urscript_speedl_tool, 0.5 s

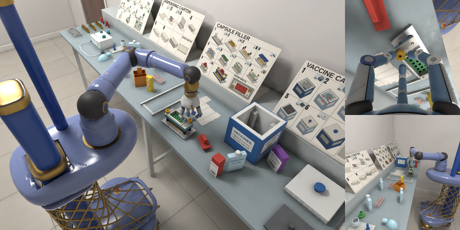R 82 804 818, 0 100 1, -91 0 42, 29, tips 0 -23 146, 20 9 146, -19 11 146. Base. Camera 906, 0 69 72, 100 0 0

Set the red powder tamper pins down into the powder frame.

speedl(in_tool([0.001, 0.000, -0.024, 0.00, 0.00, -0.11]), a=5)
rq_move(205)
set_thumb([0.000, 0.008, -0.002])
set_index([-0.008, -0.004, -0.003])
set_middle([0.009, -0.005, -0.003])
set_base([0.000, 0.000, 0.000])
